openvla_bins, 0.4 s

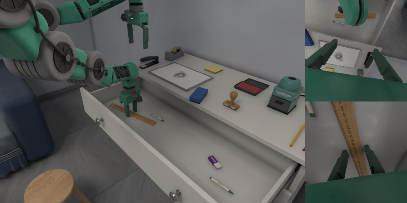R -113 65 1101, 1 84 54, -58 44 -68, 46. L -68 -277 974, 1 84 54, -64 -41 65, 104. Camera 648, -1 -84 -54

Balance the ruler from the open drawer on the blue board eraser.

128 129 128 128 128 128 7 128 128 128 128 128 128 255
